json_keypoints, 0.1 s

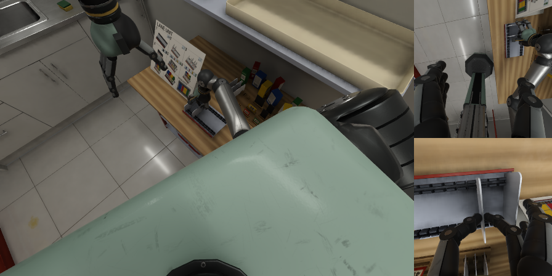R 585 -279 74, 15 6 -99, 96 24 16, 1, tips 0 -11 144, 23 78 145, 0 8 147, -23 79 145. L 485 -39 503, 0 0 -100, 0 -100 0, 126, tips 0 76 145, 23 -74 147, 0 -74 147, -23 -74 147. Base. Head -31 66. Camera 106 -32 821, 35 -21 -91, -52 -86 0
{"right": {"points": [566.8, -287.0, 192.8, 575.1, -282.0, 72.7, 595.3, -277.0, 76.1], "thumb": [0.0, -10.5, 144.2], "index": [23.0, 78.1, 144.6], "middle": [0.0, 8.3, 146.9], "ring": [-23.0, 78.7, 144.7]}, "left": {"points": [484.8, -39.2, 622.7, 484.5, -112.1, 502.6, 484.5, 34.0, 502.8], "thumb": [0.0, 75.7, 144.9], "index": [23.0, -74.0, 146.6], "middle": [0.0, -74.0, 146.6], "ring": [-23.0, -74.0, 146.6]}, "base": [0.0, 0.0, 0.000], "head": [-0.543, 1.151]}

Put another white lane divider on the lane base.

{"right": {"points": [566.8, -287.0, 192.8, 573.0, -282.5, 72.3, 597.4, -276.4, 76.5], "thumb": [0.0, -14.5, 144.2], "index": [23.0, 78.6, 144.5], "middle": [0.0, 11.3, 146.9], "ring": [-23.0, 80.1, 144.3]}, "left": {"points": [484.7, -39.3, 622.9, 484.5, -112.0, 502.7, 484.4, 34.1, 503.0]}, "base": [0.1, 0.2, 0.000]}
